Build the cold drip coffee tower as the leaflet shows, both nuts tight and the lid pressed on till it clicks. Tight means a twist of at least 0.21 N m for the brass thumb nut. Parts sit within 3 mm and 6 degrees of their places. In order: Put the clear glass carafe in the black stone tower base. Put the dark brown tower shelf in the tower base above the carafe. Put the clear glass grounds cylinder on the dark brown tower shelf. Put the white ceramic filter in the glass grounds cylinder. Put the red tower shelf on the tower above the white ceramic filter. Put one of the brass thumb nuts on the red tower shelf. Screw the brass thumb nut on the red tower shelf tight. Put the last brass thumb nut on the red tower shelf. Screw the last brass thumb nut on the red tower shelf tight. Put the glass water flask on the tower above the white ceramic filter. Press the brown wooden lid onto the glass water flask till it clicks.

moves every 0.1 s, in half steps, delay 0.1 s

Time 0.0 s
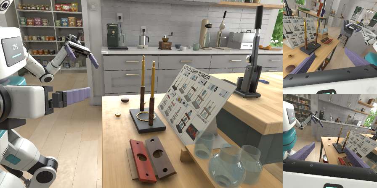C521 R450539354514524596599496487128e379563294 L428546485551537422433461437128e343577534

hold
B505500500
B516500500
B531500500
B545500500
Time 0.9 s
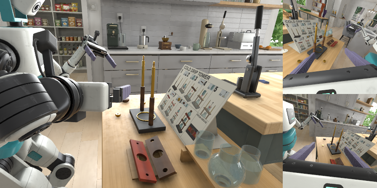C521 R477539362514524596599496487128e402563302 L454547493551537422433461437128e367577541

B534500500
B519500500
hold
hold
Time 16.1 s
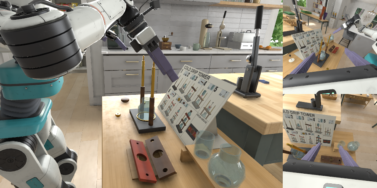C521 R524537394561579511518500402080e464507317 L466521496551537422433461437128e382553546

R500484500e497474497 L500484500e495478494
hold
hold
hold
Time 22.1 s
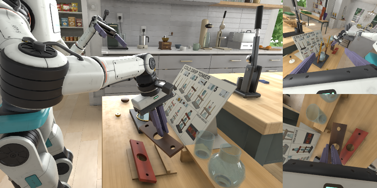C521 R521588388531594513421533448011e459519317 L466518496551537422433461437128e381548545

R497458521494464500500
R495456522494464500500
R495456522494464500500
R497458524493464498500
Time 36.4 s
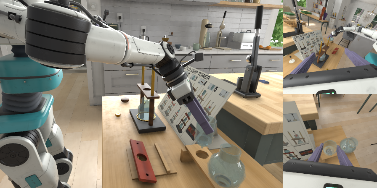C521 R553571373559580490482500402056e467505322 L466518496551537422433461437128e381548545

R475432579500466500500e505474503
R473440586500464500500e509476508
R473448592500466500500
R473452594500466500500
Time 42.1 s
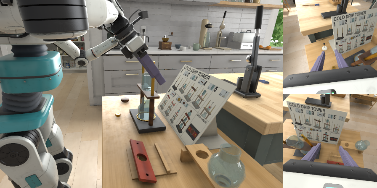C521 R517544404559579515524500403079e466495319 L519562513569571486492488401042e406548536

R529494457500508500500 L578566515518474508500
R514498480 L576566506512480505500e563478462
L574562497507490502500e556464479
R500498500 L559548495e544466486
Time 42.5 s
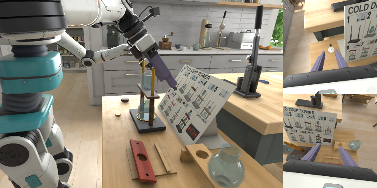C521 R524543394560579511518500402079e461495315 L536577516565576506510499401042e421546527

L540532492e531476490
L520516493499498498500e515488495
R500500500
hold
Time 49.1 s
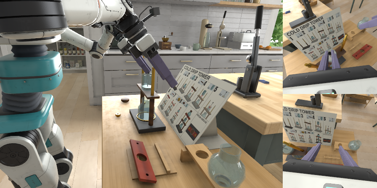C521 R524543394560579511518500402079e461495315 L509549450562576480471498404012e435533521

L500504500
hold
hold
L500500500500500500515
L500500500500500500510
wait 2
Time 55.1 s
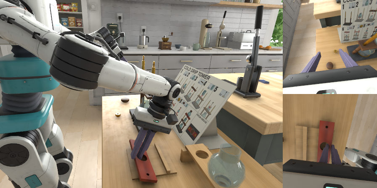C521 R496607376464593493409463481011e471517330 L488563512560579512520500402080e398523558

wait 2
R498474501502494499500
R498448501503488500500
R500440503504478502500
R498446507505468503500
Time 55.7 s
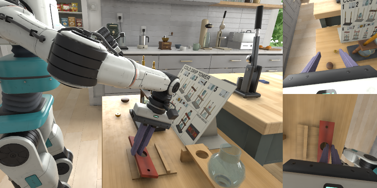C521 R496601376465593492410464477011e471514329 L488563511560579512520500402080e398523558

R498452510505464503500
R498454513507464502500
R495456515507464502500
R492456518507462502500
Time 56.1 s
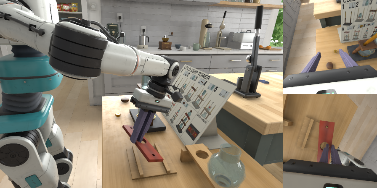C521 R495590378466593487419464453011e472511329 L488563512560579512520500402080e398523558

R490458522507462502500
R490460525507464502500
R487462527507464502500
R485466529505462503500
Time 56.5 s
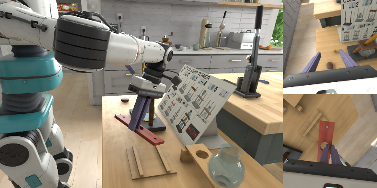C521 R493581382470594483437467430011e474508330 L488563512560579512520500402080e398523558

R483466530507462502500
R483466530507464502500
R482468531507464502500e513484518
R483470533507464502500e514476520
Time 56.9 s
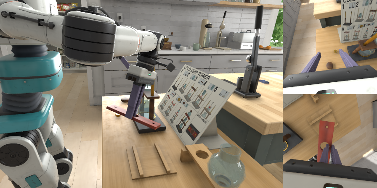C521 R490573389474594480460470414011e476506334 L488563512560579512520500402080e398523558

R482472534507464502500e515472524
R482472534507464502500e514472522 L500500500
R482472534507464502500e514468525 Le500502500
R483470536508464503500e514468525
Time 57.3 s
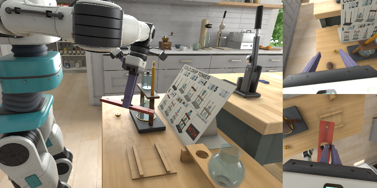C521 R486567396479595478486474404011e479500338 L488563511560579512520500402080e398523558

R483470536508462503500
R483472536507462502500
R486472536507464502500e510470531
R487470537507464502500e510464531 Le500492503
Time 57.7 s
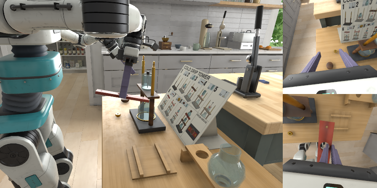C521 R482561403484596477514480403011e482495344 L488563512560579512520500402080e398523558

R488470539507464502500e509476529
R490470538507464502500e508480528
R493470538507464502500e505466530
R496470538507464502500e503464529
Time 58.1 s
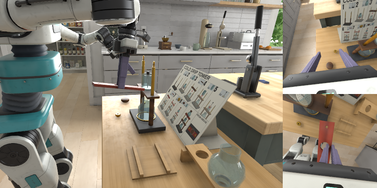C521 R480554412489597478541485410011e484489351 L488563511560579512520500402080e398522558

R497470539507464502500
R501468538507462502500
R506468537508462501500
R507470539508464501500
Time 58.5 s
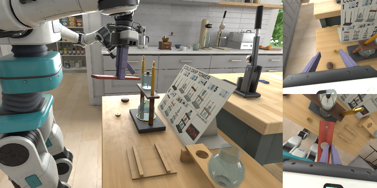C521 R479547420493598481565489425011e485483358 L488562512560579513520500402080e398522558

R511468538507464502500e498468525
R514468535507464502500e495462525
R517470535507464502500e497478521
R521472534507462502500
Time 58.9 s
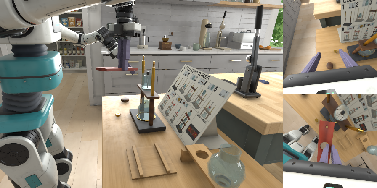C521 R481541428497599485583494445011e485477363 L488562512560579512520500402080e398522558

R526470533508462501500
R527472532508464501500
R529474531508464501500
R532476531507464502500
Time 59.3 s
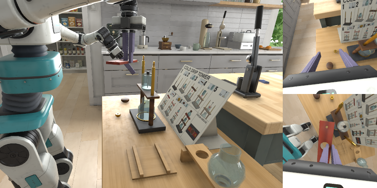C521 R487534436499599490596498470011e485476368 L488562511560579512520500402080e398522558

R533478530506462500500
R536478527506462500500
R540480529508464501500
R547482531508464501500
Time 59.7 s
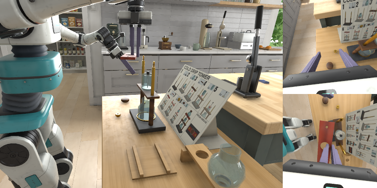C521 R494529442500600494600500499011e485476372 L488562512560579513520500402080e398522558

R564486535506468500500
R577492537506474500500
R566510531504484499500
R547524518
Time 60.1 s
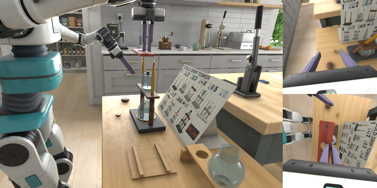C521 R507526450499600499597501522011e485476380 L488562512560579513520500402080e398522558

R522518507
R507506502
R500500500
hold
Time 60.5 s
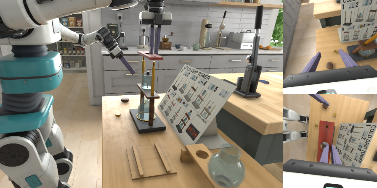C521 R513529452500600500597500525011e485478384 L488562511560579512520500402080e398522558

hold
hold
hold
R498498501
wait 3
R498508501
R497516503500502500500
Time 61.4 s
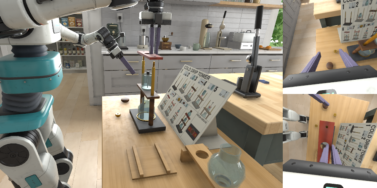C521 R513529452500600500597500525011e485478384 L488562512560579512520500402080e398522558

R497520500
R499520498
R500520500
R500520500
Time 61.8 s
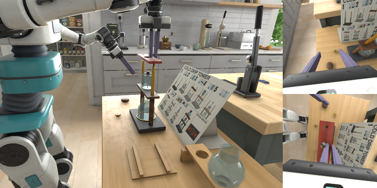C521 R513534452500600501597500524011e485480383 L488562511560579512520500402080e398522558

R500518500
R500516500
R500510500
hold
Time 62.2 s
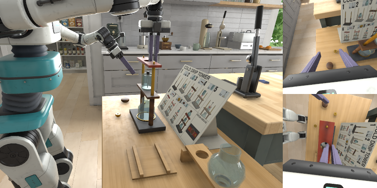C521 R513538453500600500597500524011e486482383 L488562512560579512520500402080e398522558

hold
R500500500500500500514
R500500500500500500513
hold
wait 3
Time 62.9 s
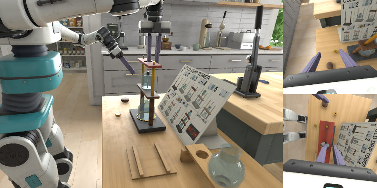C521 R513538452500600500597500524025e486482383 L488562512560579512520500402080e398522558

hold
hold
R500474500 L509518498497498508500
R499450498502502499527 L519536494494496518495
R495446491509510498500 L530552492494496526500
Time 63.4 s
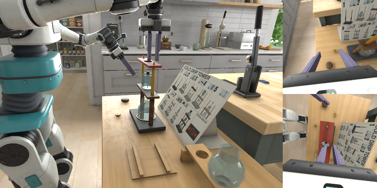C521 R513534452500600501597500524024e486481383 L490565511557582512521500402080e399523557

R493452480516520497540 L536560490492496531483
R490458467519528497540 L538564489493496532500
R484464463520530496540 L538562489492496533472
R481468459520528496537 L536562487492494533500
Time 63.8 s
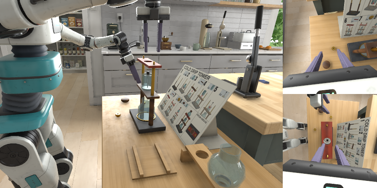C521 R511524447504599512600495507054e485477373 L498578509535593508524500403052e412526550

R481470456520528496500 L535562489492494531500
R481472456520530496500e481496413 L526566491492496531500
R481474456520530496500 L518566493492496531500
R479474454520528496500 L508554494494496524500
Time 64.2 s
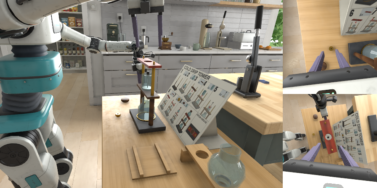C521 R507517438513596525598491483080e483477353 L504592507511599502527499404048e427528537

R479474454521528497500 L502538496497498515500
R479474454521528497500 L498520501498498507500
R481474453520528496500
R481472453520528496500
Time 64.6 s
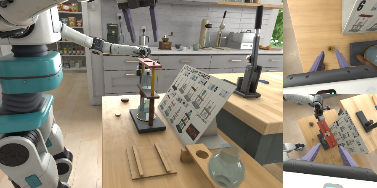C521 R502512428523590537592492461080e476478336 L504600506500600500529500404048e433528528

R481472453520528496500
R481474453520528496500
R484474456519528497500
R486478465514522498500
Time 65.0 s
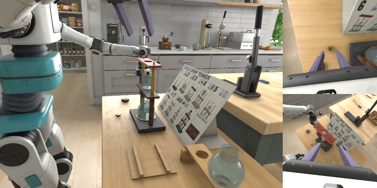C521 R498506417535582544581497441080e466481321 L504600506500600500529500404048e433528529

R490484477510514497500
R495494488504508499500
hold
hold
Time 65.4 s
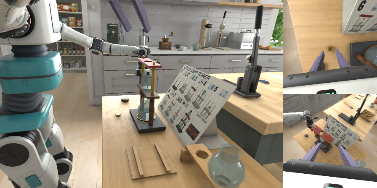C521 R496503413541579546574500433080e460483315 L504599506500600500529500404048e433528529

hold
hold
L504520499
L506538498
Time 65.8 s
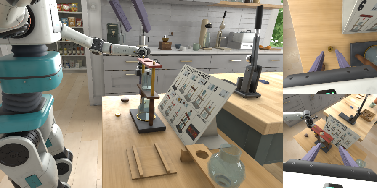C521 R496503413541579546575500433080e460483315 L505601506500600500529500404048e433529528

L505546496
L504544499
L502536499
L500526500
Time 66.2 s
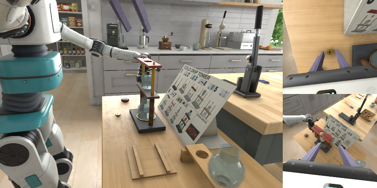C521 R496503413541579546575500433080e460483315 L506610506500600500529500404048e434531525

L500514500
L500504500
hold
L500500500500500500469
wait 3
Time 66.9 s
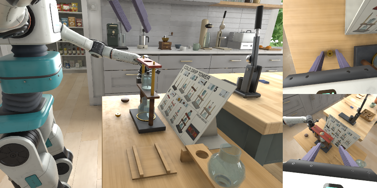C521 R496503413541579546575500433080e460483315 L506612506500600500529500404048e434532524

hold
hold
hold
hold
L499474498500498500500
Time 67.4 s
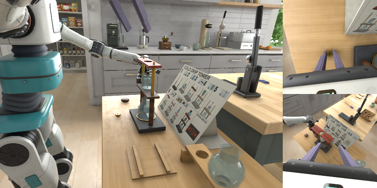C521 R496503413541579546575500433080e460483315 L506612506500600500529500404026e434532524

L496444498500496500500
L493418498500492500500
L489406499501488502500
L485400497501488502500
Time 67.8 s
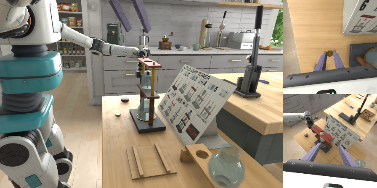C521 R496503413541579546575500433080e460483315 L505599505501600500534500406026e433529528

L482400494498488501500
L476400494498486501500
L468402493500486503500
L462406490500488503500e495454528
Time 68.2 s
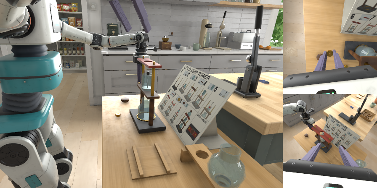C521 R496503413541579546575500433080e460483315 L500577504501600500543500410026e432522534

L464408489500488503500e499432530
L495412488498486501500e513418512
L531416487498486501500e531412487
R502500499 L555422482498486501500e546424458
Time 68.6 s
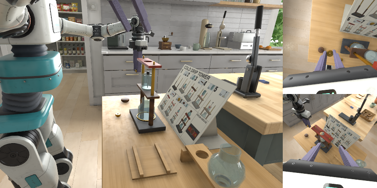C521 R496503413541579546575500433080e460482315 L496557502500600500552500414026e432509539

L564428474500488500500e549442440
Re499498498 L558428461502488499500e543436434
L544428450502486499500e533438435
L523430435500486497500e524444442
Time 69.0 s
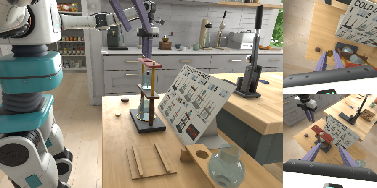C521 R496503413541579546575500433080e460482315 L509541495499600500560501420026e442494527

L500438426500488497500e515444456
L479450420502488499500e504448471
L465464422500488500500e498456483
L462488437498490501500e496468493
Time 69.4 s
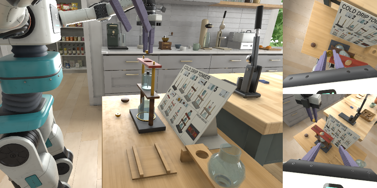C521 R496503413541579546575500433080e460483315 L507529478501600501567500426026e446481517

L471506459498492501500
L483510480
hold
L500500500
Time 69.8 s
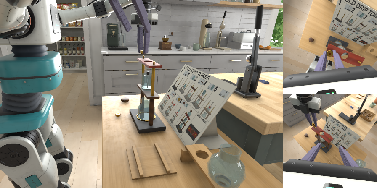C521 R496503413541579546575500433080e460483315 L502529471500600501571500429026e445477517

hold
L502502499
L504508499
L506516498497500500500
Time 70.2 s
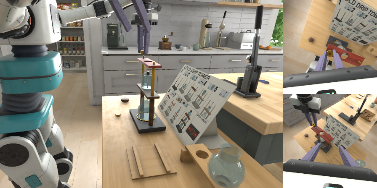C521 R496503413541579546575500433080e460483315 L502529471500600500571500429026e445478517

L506522498
L503520500
L500512500
hold
